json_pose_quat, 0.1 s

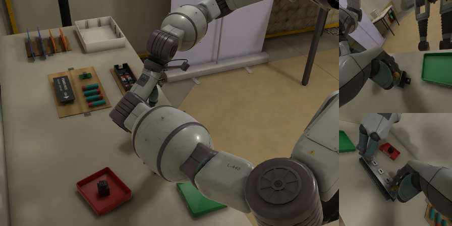R 550 -225 64, -1 0 -100, 84 54 -1, 15, tips 22 41 153, 34 76 154, 9 76 153. L 533 -48 63, 1 0 -100, 71 70 0, 14, tips 19 -40 153, 34 -75 154, 8 -75 153. Camera 738 777 858, -21 -77 -60, -97 26 1
{"right": {"position": [0.550, -0.225, 0.064], "rotation": [0.004, -0.480, -0.877, 0.004], "gripper": 0.015, "thumb": [0.022, 0.041, 0.153], "index": [0.034, 0.076, 0.154], "middle": [0.009, 0.076, 0.153]}, "left": {"position": [0.533, -0.048, 0.063], "rotation": [0.005, 0.384, 0.923, -0.001], "gripper": 0.014, "thumb": [0.019, -0.040, 0.153], "index": [0.034, -0.075, 0.154], "middle": [0.008, -0.075, 0.153]}}

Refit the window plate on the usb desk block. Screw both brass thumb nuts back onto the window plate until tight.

{"right": {"position": [0.552, -0.224, 0.065], "rotation": [0.001, -0.635, -0.772, 0.002], "gripper": 0.000, "thumb": [0.023, 0.071, 0.140], "index": [0.031, 0.061, 0.148], "middle": [0.009, 0.064, 0.148]}, "left": {"position": [0.532, -0.050, 0.063], "rotation": [0.000, 0.537, 0.843, -0.002], "gripper": 0.000, "thumb": [0.023, -0.067, 0.143], "index": [0.031, -0.062, 0.149], "middle": [0.008, -0.066, 0.149]}}
